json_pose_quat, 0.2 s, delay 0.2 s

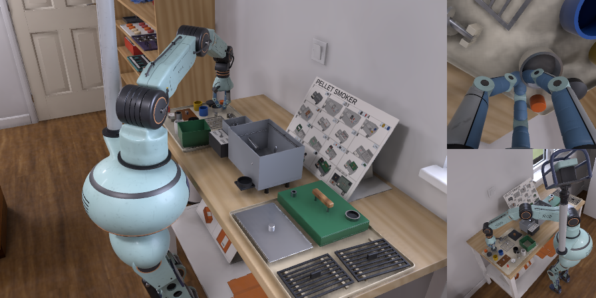R 474 488 26, 0 1 -100, -20 98 1, 0, tips 0 -6 145, 8 4 146, -4 0 144. Base. Camera -236 -1088 786, 36 79 -50, 91 -41 -1
{"arm": {"position": [0.474, 0.488, 0.026], "rotation": [0.003, -0.100, 0.995, 0.007], "gripper": 0.000, "thumb": [0.000, -0.006, 0.145], "index": [0.008, 0.004, 0.146], "middle": [-0.004, 0.000, 0.144]}, "base": [0.000, 0.000, 0.000]}

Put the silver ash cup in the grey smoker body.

{"arm": {"position": [0.470, 0.453, 0.083], "rotation": [0.003, -0.104, 0.995, 0.007], "gripper": 0.010, "thumb": [0.000, 0.008, 0.137], "index": [-0.014, -0.008, 0.130], "middle": [0.013, -0.007, 0.131]}}
